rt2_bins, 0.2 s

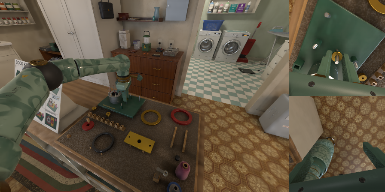R 402 -363 233, -1 0 -100, 0 -100 0, 110. L 616 343 70, 0 1 -100, -97 -25 0, 23. Base. Camera 197 35 469, 73 33 -60, 41 -91 0

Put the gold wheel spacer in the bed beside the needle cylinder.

0 128 128 128 128 128 128 0 128 128 115 128 128 128 255 128 128 128
